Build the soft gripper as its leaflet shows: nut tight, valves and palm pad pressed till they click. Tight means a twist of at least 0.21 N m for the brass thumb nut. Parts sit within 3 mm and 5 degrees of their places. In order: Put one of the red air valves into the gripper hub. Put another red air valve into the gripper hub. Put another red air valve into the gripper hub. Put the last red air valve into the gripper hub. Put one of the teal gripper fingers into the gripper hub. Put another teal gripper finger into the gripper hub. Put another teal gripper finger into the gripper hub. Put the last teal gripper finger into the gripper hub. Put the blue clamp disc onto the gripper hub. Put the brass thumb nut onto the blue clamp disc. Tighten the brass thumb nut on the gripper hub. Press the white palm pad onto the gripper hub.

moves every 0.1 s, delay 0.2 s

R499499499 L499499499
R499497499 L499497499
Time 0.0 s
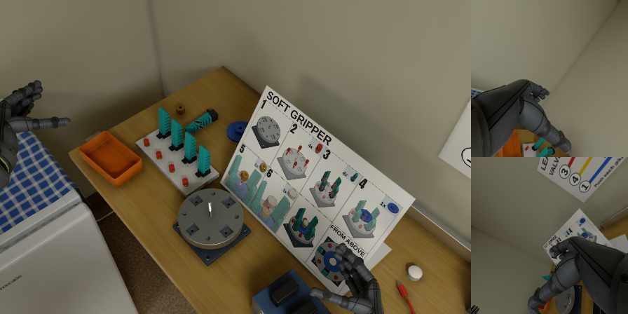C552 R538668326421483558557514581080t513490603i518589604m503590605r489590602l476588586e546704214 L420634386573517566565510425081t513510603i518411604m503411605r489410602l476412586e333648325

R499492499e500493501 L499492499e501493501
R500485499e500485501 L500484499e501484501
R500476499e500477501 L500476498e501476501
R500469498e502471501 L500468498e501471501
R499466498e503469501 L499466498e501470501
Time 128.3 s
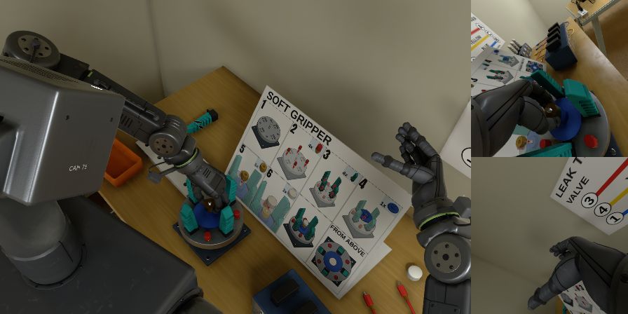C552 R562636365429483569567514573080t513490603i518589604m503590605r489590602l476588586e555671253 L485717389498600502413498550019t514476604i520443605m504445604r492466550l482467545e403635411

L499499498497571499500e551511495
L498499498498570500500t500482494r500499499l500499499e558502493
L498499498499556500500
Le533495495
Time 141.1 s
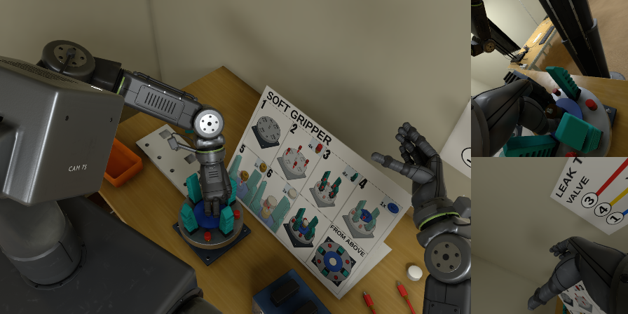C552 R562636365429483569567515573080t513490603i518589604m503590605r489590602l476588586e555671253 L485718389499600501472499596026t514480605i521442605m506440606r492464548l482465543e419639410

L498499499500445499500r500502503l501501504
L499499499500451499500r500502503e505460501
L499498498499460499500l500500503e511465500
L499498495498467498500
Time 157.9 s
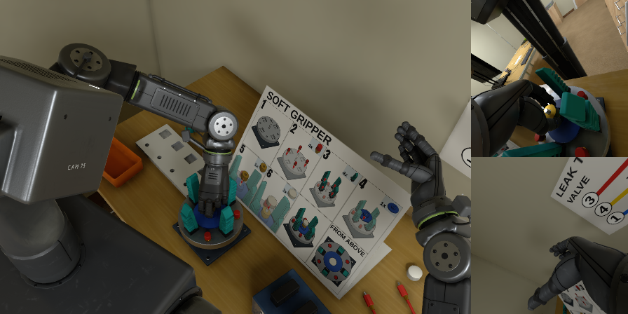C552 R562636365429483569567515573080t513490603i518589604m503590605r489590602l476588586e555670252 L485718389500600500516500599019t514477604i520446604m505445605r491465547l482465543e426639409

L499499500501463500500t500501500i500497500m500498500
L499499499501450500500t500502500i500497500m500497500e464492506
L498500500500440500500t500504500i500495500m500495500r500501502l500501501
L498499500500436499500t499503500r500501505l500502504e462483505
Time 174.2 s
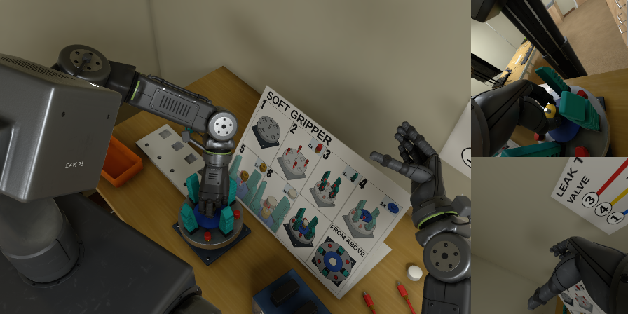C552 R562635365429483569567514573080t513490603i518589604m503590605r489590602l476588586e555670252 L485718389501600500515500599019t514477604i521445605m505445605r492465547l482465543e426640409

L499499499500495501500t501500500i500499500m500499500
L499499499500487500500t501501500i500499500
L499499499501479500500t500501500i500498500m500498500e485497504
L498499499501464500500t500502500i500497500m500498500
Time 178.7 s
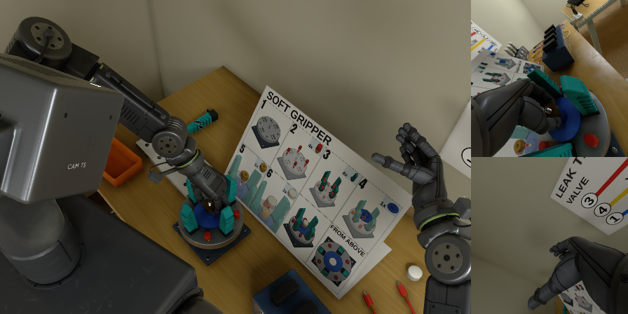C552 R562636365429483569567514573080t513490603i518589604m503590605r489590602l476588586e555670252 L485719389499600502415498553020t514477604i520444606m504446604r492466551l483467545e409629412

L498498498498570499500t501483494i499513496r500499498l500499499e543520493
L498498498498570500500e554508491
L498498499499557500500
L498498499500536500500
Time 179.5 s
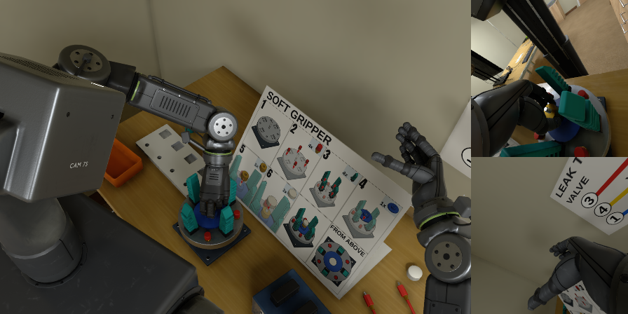C552 R563636365429483569567515573080t513490603i518589604m503590605r489590602l476588586e555670252 L485719389500600500515500599019t514477604i520444605m504446605r492465547l482465543e426640409

Lt501481494
L497498499500498500500t501491498i500505499m500504499
L497498499500496500500t500501500i501500500m499500500r500501500
L497498500500489500500i500499500m499499500
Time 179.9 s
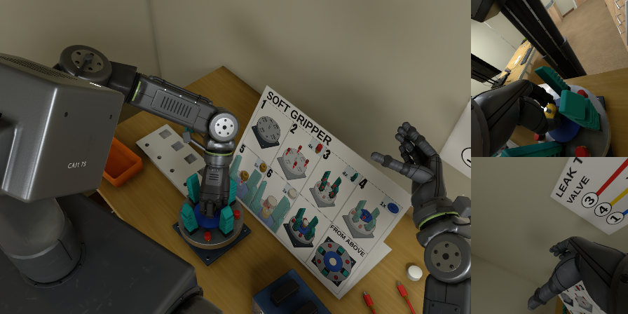C552 R562636365429483569567515573080t513490603i518589604m503590605r489590602l476588586e555670252 L485719389500600500516500599020t513477604i520445605m505445605r492464547l482465543e426640409

L498499500500482500500t500501500i500498500m500498500e488498503
L498499500501469500500t500501500i500497500m500498500
L498500500501454500500t501502500i500496500m500497500e467492507
L498500500500443500500t501504500i500495500m500495500r500501502l500501501
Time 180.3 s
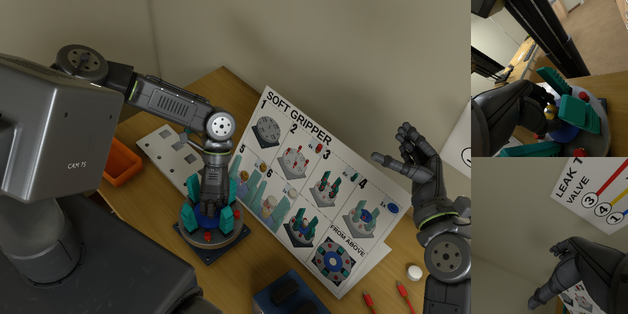C552 R562636365429483569567514573080t513490603i518589604m503590605r489590602l476588586e555670252 L485718388500600500507500600024t513480604i520443605m504444605r492465547l482465542e424640409

L498499500500436499500t500503500m501496500r500501505l500502504
L498499499499438499500i500498500r500501504l500501503e468480504
L499498499499444498500m501499500l501501505e479474503
L500499499500450498500r500499503e498465502
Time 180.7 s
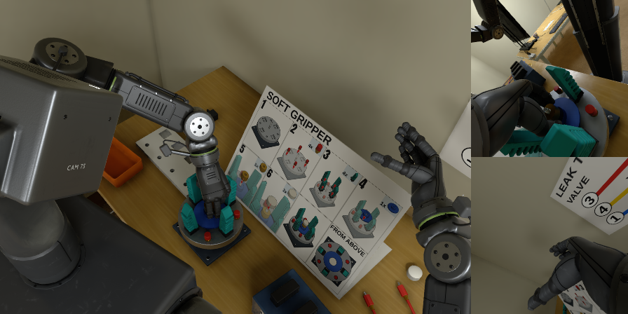C552 R562636365429483569567514573080t513490603i518589604m503590605r489590602l476588586e555670252 L485719389499600502455498589032t513483604i520438605m504439605r492466549l482466544e413637411

L500499500501458498500r500500504l500501503e516456500
L500498497499469498500r500499503e518464499
L499497494497478498500r500500502l500500501
L498497495497482499500
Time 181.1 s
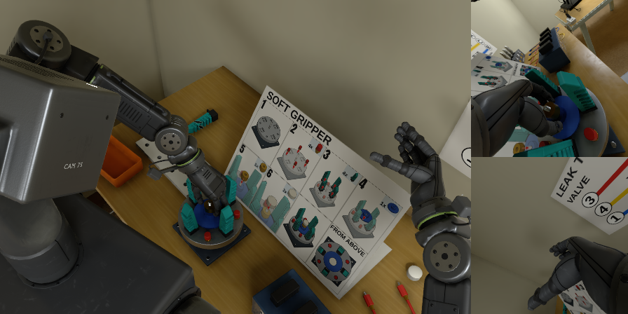C552 R562635365429483569567514573080t513490603i518589604m503590605r489590602l476588586e555670252 L485719389499600503413497550033t513484604i520438605m505438605r492466554l482467549e410627412

L498498498499483499500
L497499501501482499500
L498499502501482499500
L499499501501482500500
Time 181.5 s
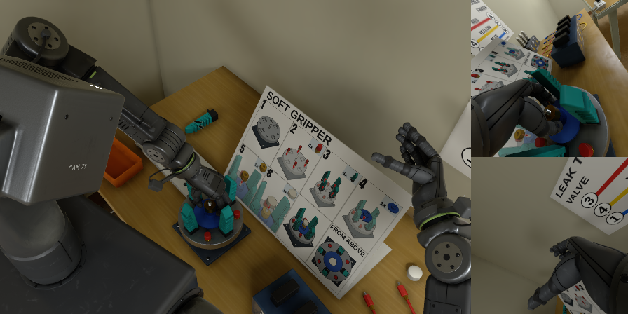C552 R562636365429483569567515573080t513490603i518589604m503590605r489590602l476588586e555670252 L485718388500600500404500529033t513484604i520438605m505438605r492466555l482467550e406629412

L500500500500474500500
L500500499500459500500
L499500500501445499500e490549487
L499499501501437499500
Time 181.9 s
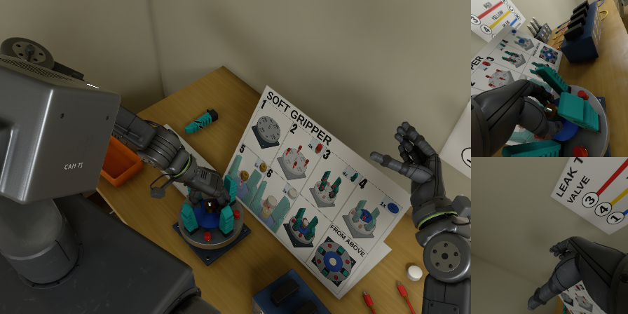C552 R562635365429483569567514573080t513490603i518589604m503590605r489590602l476588586e555670252 L485718388499600500400499509033t513484604i520438605m505438605r492466555l482467550e399639410

L499498501501446498500
L500498500501464498500
hold
hold
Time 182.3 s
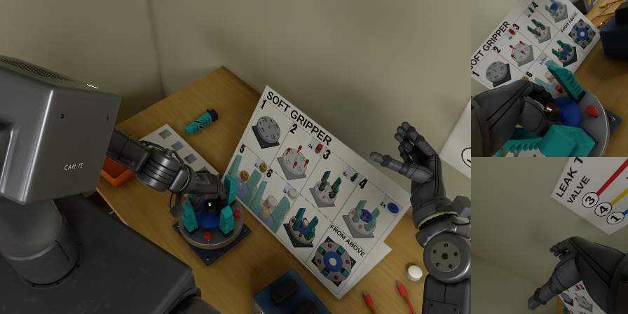C552 R562635365429483569567514573080t513490603i518589604m503590605r489590602l476588586e555670252 L484719388499600500413499451033t513484604i520438605m505438605r492466555l482467550e397653406

hold
hold
Lt500499500i500501500m500501500
L499499500500502500500t500494500i500505500m500505500
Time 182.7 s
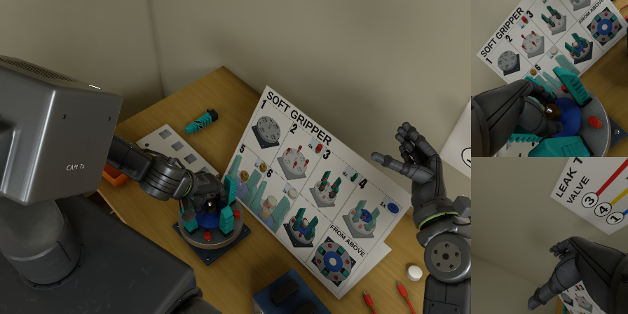C552 R562636365429483569567515573080t513490603i518589604m503590605r489590602l476588586e555670252 L485718389500600500421500438033t513484604i520438605m505438605r492466555l482467550e399656405

L499499500500503500500t500490500
L499499500500507500500t500495500i500506500m500505500
L499500500500513500500i500506500m500505500e495490503
L499500500500530500500i500502500m500501500
L498501499500547500500t500490498i499504499m500503499r500500499e491466510
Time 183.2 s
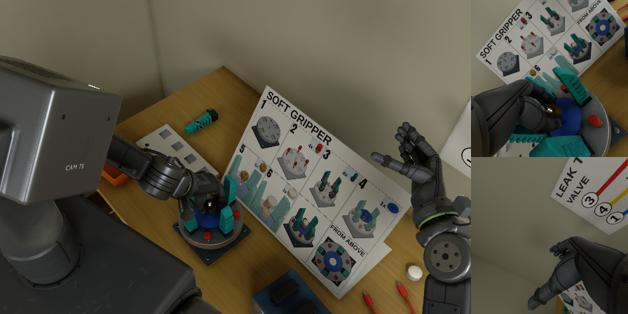C552 R562636365429483569567514573080t513490603i518589604m503590605r489590602l476588586e555670252 L485718389500600500419500441023t513478605i520442606m505443605r492466555l482467550e399656406

L498501498499561500500t501482494i499507497m500506497r500500497l500500498
L498500497499565500500t501478492i498510496m500509496l501500498
L499498499499555499500t502481493i498511497m500510496
L499497500499542498500t503483494m500513495r500500498l501499498
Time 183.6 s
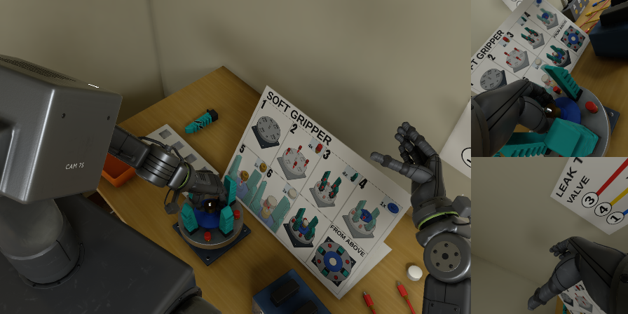C552 R562636365429483569567515573080t513490603i518589604m503590605r489590602l476588586e555670252 L485719388499600501402499479021t513476604i520443606m505443605r492466554l482467549e396647408

Re500500501 L500497502500531499500i499508498r500500498l500500498e542448504
L500497502501526499500t501489497i500505499m500509497r500500498l500500498
L500498501501524499500t500488496r500500498l500500498
L500498500501533500500r500500498
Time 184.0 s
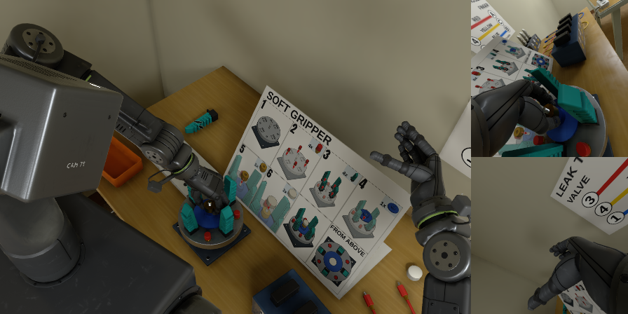C552 R562636366429483569567515573080t513490603i518589604m503590605r489590602l476588586e555670252 L484719388500600499405500532019t514475604i519445605m505443605r492466552l483466547e407629412

L499498500500546500500t496486496i499507498r500500498l500500498
L499498500499553500500t494488497i499506498m500506498r500499498l500499498
L499498499498551499500t493487496i499508498m500507497
L499498499498545499500t492485495i499510497m500509496e524516497
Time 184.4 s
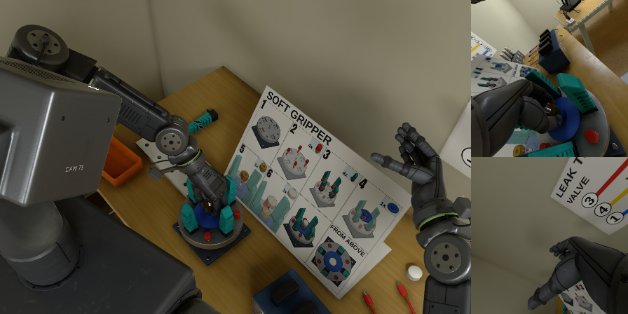C552 R562635365429483569567514573080t513490603i518589604m503590605r489590602l476588586e555670252 L485719389499600502421498561019t518475604i520444605m505444605r492466549l482467544e408633412

L499498499499540499500t491483494i499511497m500510496r499499499l500499500
L498498499499538500500t489483494
L499498499500537500500e531502496
L499498499500537501500t487484493i498509497r500499499
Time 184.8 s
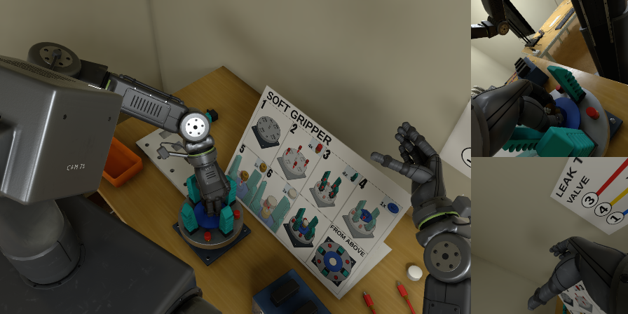C552 R562636365429483569567515573080t513490603i518589604m503590605r489590602l476588586e556670252 L485719389500600501461500592017t520474604i521444605m504445605r492465548l482465543e413640411

L499498499500537501500
L499498499500531501500e528499494
hold
L502498500501510500500t486486494i499505499m501511496
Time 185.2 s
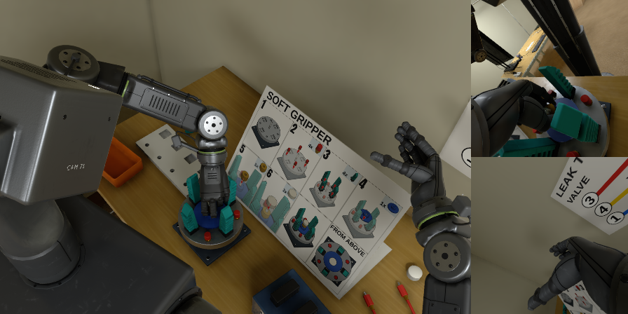C552 R562635365429483569567514573080t513490603i518589604m503590605r489590602l476588586e556670252 L484719389500600500499500600015t521473603i520447604m504444605r491464547l482465543e422641409

Lt495485494i499506498m500509496
hold
L502498499
L500500499500500500500
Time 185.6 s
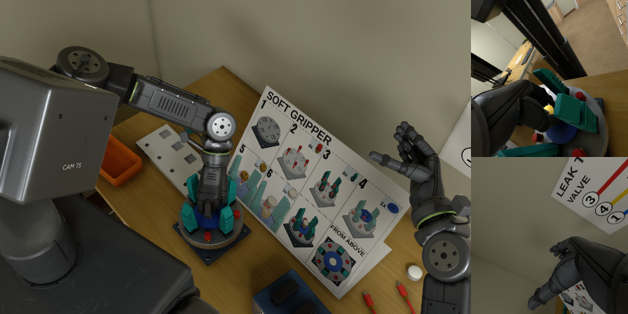C552 R562635365429483569567514573080t513490603i518589604m503590605r489590602l476588586e555670252 L484719389500600500515500599013t521472603i520447604m505444605r491464547l482465543e426641409

hold
hold
hold
hold
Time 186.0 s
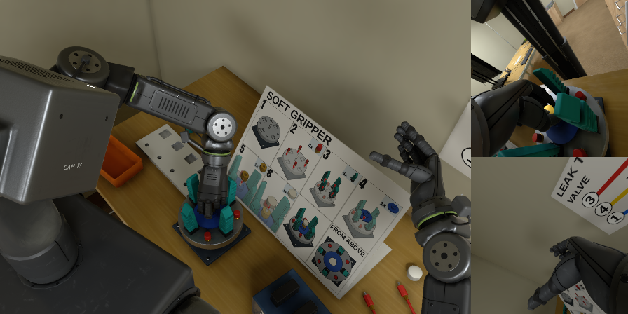C552 R562635365429483569567514573080t513490603i518589604m503590605r489590602l476588586e555670252 L484719389500600499516501599012t522471603i520448604m504445604r491464547l482465543e426641409

L501498499501498500500t495488496i499505499m501507498r500500501
L502498499501494500500t494497499i500499500m501502499r500502502l500500501
L502498499501487500500t492508501i500493501m501496500r500501504l500501503
L502498499501477500500t491512502i500491501m500494501r500501505l500502504
L501498499501461500500t490512502i500492501m500494501r500501504e471496506
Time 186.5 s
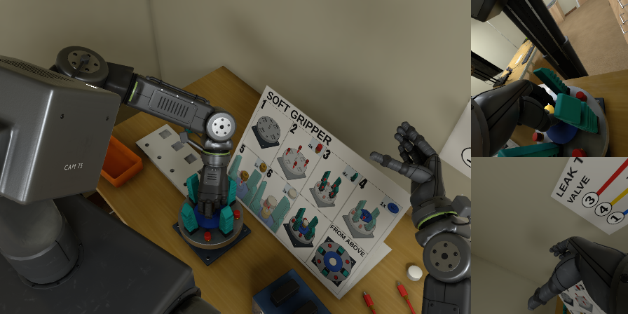C552 R562635365429483569567514573080t513490603i518589604m503590605r489590602l476588586e555670252 L484719389500600500513500599015t522472603i520446604m505444605r492465548l482465544e425641409

L499499499500445500500t493508500r500500502
L498499500500434500500t498503500i500499500m500499500r500500502l500500501e455486507
L497499500499432499500t500500499l501500501
L498498499499449499500t501499500r500500502l501500501
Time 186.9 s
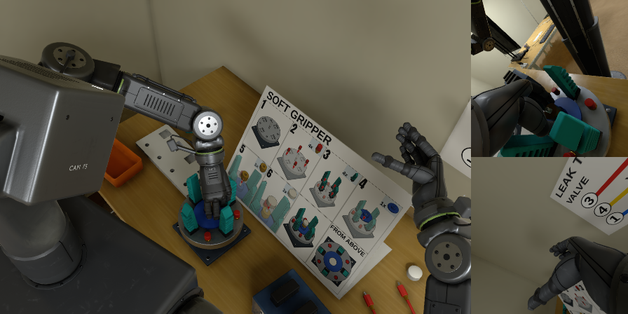C552 R563636365429483569567515573080t513490603i518589604m503590605r489590602l476588586e555670252 L485719389500600501471499596034t512485605i520438605m505438606r492466553l481467547e418640410

Lt501499500l500500501
L500498498499488499500l500500501
Lr500501501l500500501
hold
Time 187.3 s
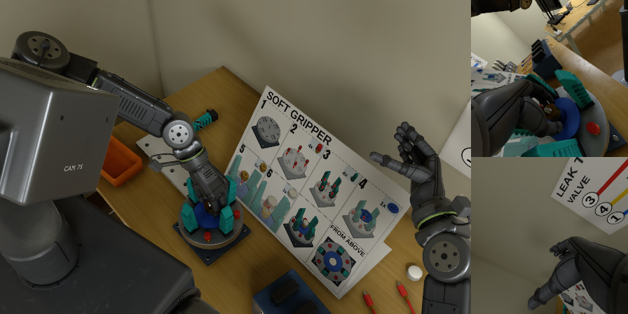C552 R562635365429483569567514573080t513490603i518589604m503590605r489590602l476588586e556670252 L485718389500600500426499568033t512484604i520438605m505438605r492466555l482467549e408635411

hold
Lt500497500i500503500m500503500l500500501
L497500499500502500500t500492500i500508500m500505500
L498500499500507500500t500490500i500505500m500505500
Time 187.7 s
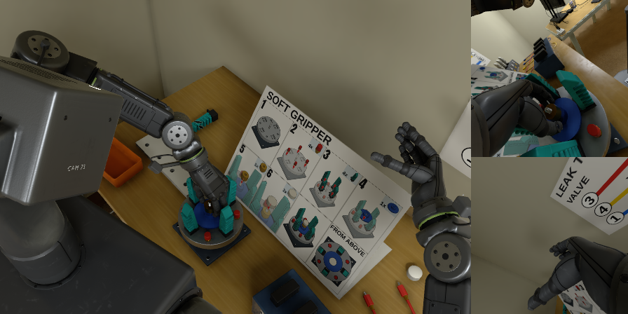C552 R562636365429483569567515573080t513490603i518589604m503590605r489590602l476588586e556670252 L485718389500600500425500566033t513484604i520438605m505438605r492467555l482467549e407634411

L498500499500512500500t500496500i500505500m500505500
L499500499500519500500t500501500i500501500m500501500e508508499
L499500499500525500500t501490497i499506499m500505498r500500499l501500499
L499500500500530500500t502479493i499511497m500510496r500500498l501500498
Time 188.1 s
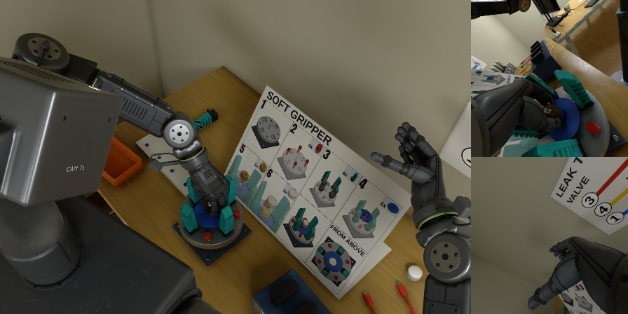C552 R562636365429483569567514573080t513490603i518589604m503590605r489590602l476588586e556670252 L485719388500600500430500572022t513478605i520444606m505443606r492467556l482467550e407636411

L499499500500532500500t502471488i498514495m500514494r500500497
L499499499500533500500t501473489i498514495l500500498
L498499499500533500500t498473488i498516494m500514494r500500498l500500498e525505497
L498499499500533500500r500500498
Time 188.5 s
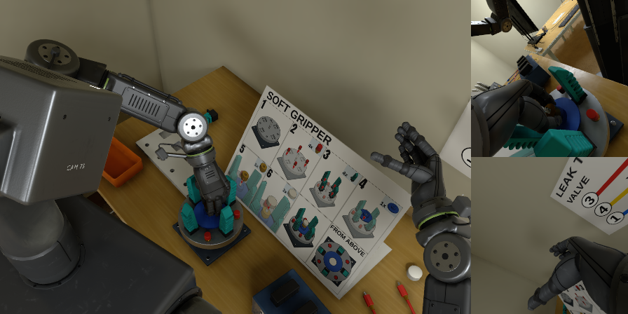C552 R562636365429483569567515573080t513490603i518589604m503590605r489590602l476588586e556670252 L485719389500600500456500590018t517475604i520444605m505444605r492467553l482467548e411639411

L497499499500534500500t494473489m500512495r500500498l501500498
L497499499500534500500t491474488r500500498
L497499499500532500500
L497499499500524500500t487475489r500500498l500500498e522501495
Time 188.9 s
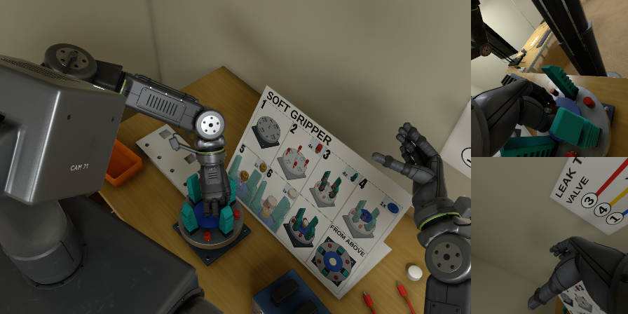C552 R563636365430483569567515573080t513490603i518589604m503590605r489590602l476588586e555670252 L485719389500600500490500600016t522474604i521445605m504446605r492467551l482467546e419640410

hold
Lt486476489i498511496m500513494r500499498
Lt496476489m500513494l500499499
hold
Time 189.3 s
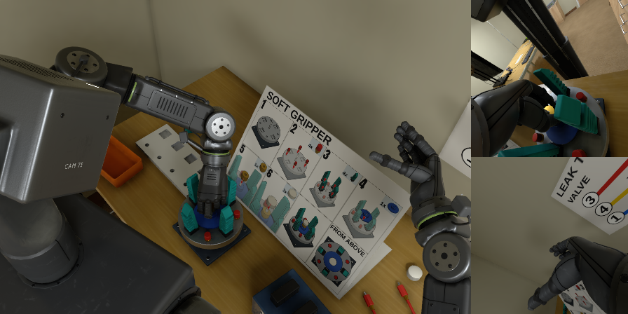C552 R562635365429483569567514573080t513490603i518589604m503590605r489590602l476588586e555670252 L484719388500600500515500599013t520473603i520449604m505445605r492467549l482467544e425641409

hold
L500499499500500500500t495478491m500512495r500499499l500499499
hold
hold
hold
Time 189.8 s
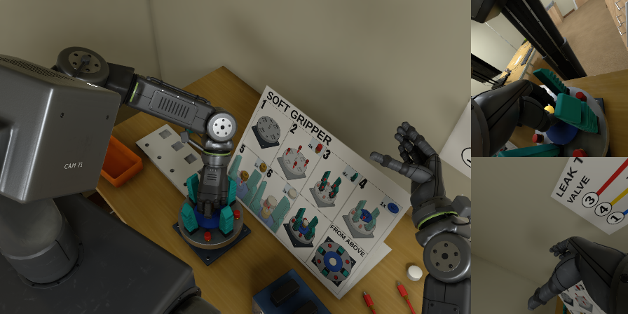C552 R562635365429483569567514573080t513490603i518589604m503590605r489590602l476588586e555670252 L484719388500600499516501599011t522471603i520450604m504446605r492466548l482465543e426641409

L501499499501496500500t497480491r499499500
L502498500501493500500t496485494i498506498m501508496r499499501l500500501
L502498500501485499500t493499499i499497500m501500499r500500503l501501504
L502498500501478499500t491511501i500490501m501494500r500501507l501503505
L502499500501466499500t491514502i500489501m501493501r500501504l501502505e475497505
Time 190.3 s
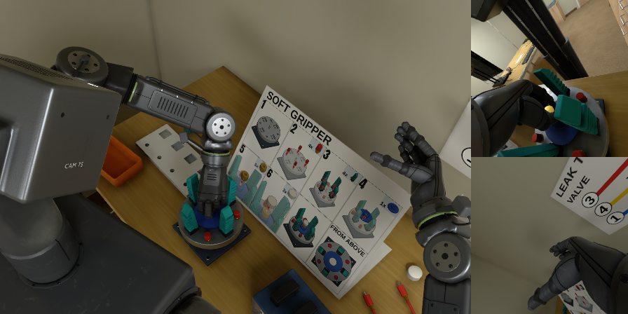C552 R562635365429483569567514573080t513490603i518589604m503590605r489590602l476588586e555670252 L484719388499600500512501599010t522470603i520449604m504445605r491465548l482465543e425641409

L502499500500457500500t489514501i500491501m501493501
L500499499500451500500t492509500i500496500m500497500r500500502l500500502
L499499499499451500500t498502500i500499500e464492504
L498498499499463499500t501499500l500500501
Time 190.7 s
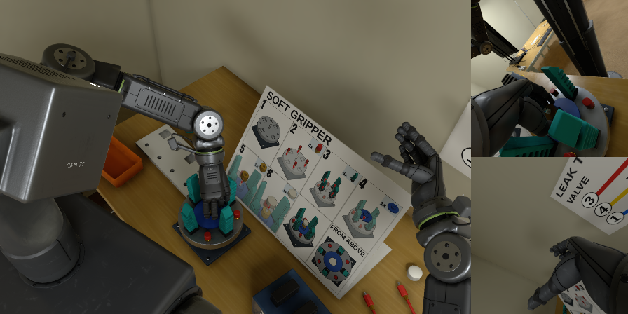C552 R562636365429483569567515573080t513490603i518589604m503590605r489590602l476588586e555670252 L485719389500600501477499597034t512484604i520438605m505437605r492466553l483467549e419640410

L498499499499478499500t502497500r500500501l500500501
hold
hold
hold
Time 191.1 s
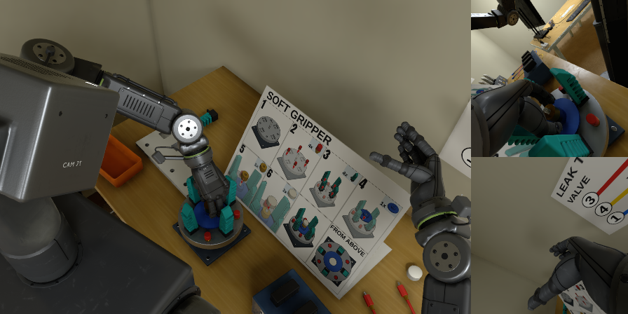C552 R562635365429483569567514573080t513490603i518589604m503590605r489590602l476588586e555670252 L484719389500600500443500582034t512484604i520438605m505438605r492466555l482467550e409638411

hold
L499499499501501500500t501498500i500502500m500502500
L500499499501502500500t500492500i500508500m500508500
L500499499501507500500t500498500i500502500m500501500
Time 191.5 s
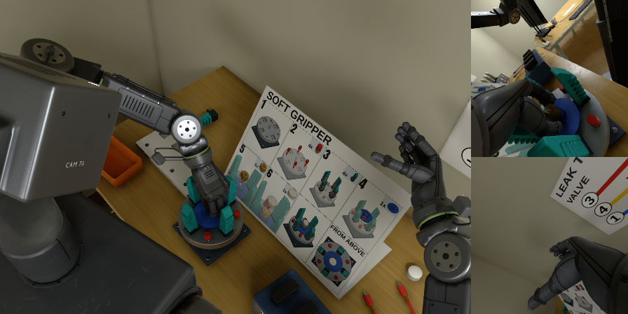C552 R562636365429483569567515573080t513490603i518589604m503590605r489590602l476588586e555670252 L485719389500600500441500581033t512483604i520438605m505438605r492466555l482467550e409638411

L500499500500511500500t501489498i499505499m500505499r500500499l500500499
L499500500500519500500t500501500i500503500m500503500r500500501l500499500
L500499500500524500500l500499500e519506498
L499499499500529500500t499496500i500501500m500501500r500500501
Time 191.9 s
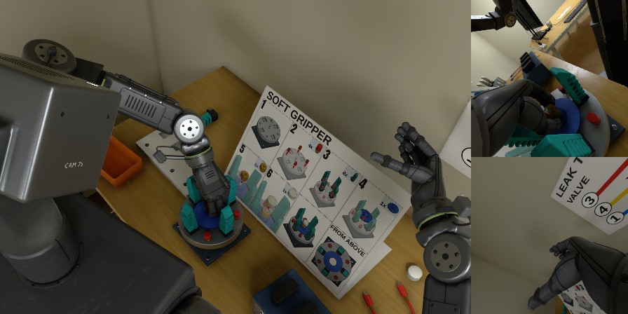C552 R562636365429483569567514573080t513490603i518589604m503590605r489590602l476588586e555670252 L485719389500600500448500585023t513478604i519443605m505443605r492466555l482467550e410639411

L499500499500530500500t501485496i499506498m500506497r500500498l500500498
L499500499500531500500t501483495e526504496
L498499499500531500500t501483494i499508497m500507497r500500497l501500498
L498499499500531500500t500481493i499510497m500508497l501499498
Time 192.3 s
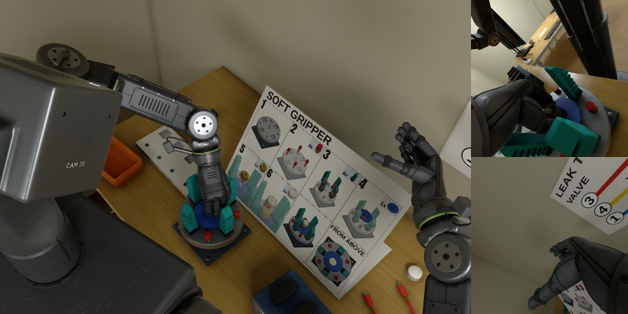C552 R562636365429483569567515573080t513490603i518589604m503590605r489590602l476588586e555670252 L485719389500600500476500597021t514477604i520444605m505444604r492466555l482467549e416640410

L498499499500530500500t499479492i499512496m500509496r500500498
L497499499500522500500t498477491i499513496m500510496r500500498l500500498
L497499499t496476490i498514496r500500498l500500498
Lt495476490i498512496r500500498
